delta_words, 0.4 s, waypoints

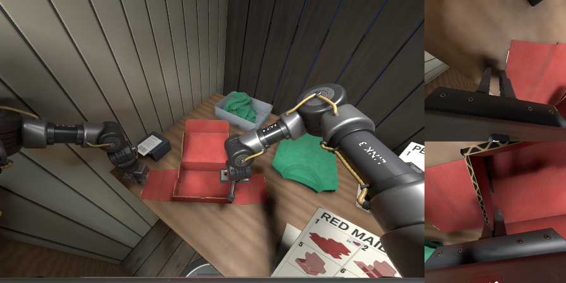R 85 643 350, 0 95 32, -100 0 0, 2. L -325 652 350, -1 100 0, 99 1 -13, 19. Base. Head 0 48. Camera 664, 0 74 68, 100 0 0

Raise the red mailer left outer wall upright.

R down 11 near 4 tipnear 1 close 2 L right 4 up 8 near 1 tipaway 12 ccw 1 tipright 2 open 1 B500500500
